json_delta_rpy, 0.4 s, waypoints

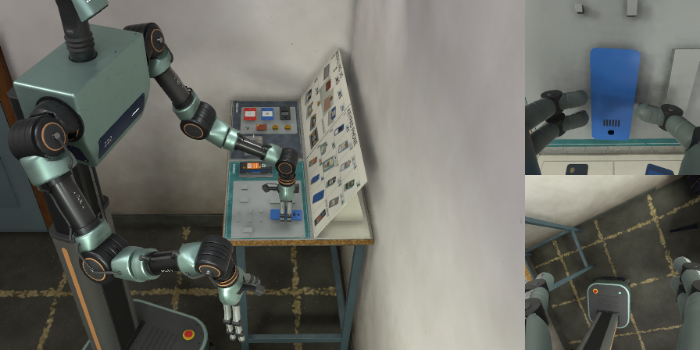R 566 -249 1113, 21 21 -96, 3 -98 -21, 126, tips 0 -75 146, 12 74 147, -12 74 147. L 474 355 840, 0 0 -100, -28 96 0, 47, tips 0 32 129, 12 -31 131, -12 -31 130. Base. Camera 895 -1012 2269, -26 70 -66, 94 34 -1

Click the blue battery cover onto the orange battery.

{"right": {"position": {"x": 0.1, "y": 0.0, "z": -0.1}, "rotation": {"roll": 0.0, "pitch": -0.1, "yaw": 0.0}, "index": {"index_x": 0.0, "index_y": -0.1, "index_z": 0.0}, "middle": {"middle_x": 0.0, "middle_y": -0.1, "middle_z": 0.0}}, "left": {"position": {"x": 0.2, "y": 0.8, "z": -10.9}, "thumb": {"thumb_x": 0.0, "thumb_y": -0.1, "thumb_z": 0.0}, "index": {"index_x": 0.0, "index_y": 0.1, "index_z": -0.1}, "middle": {"middle_x": 0.0, "middle_y": -0.1, "middle_z": -0.1}}, "base": {"forward": 0.1, "left": 0.0, "turn_left": 0.0}}
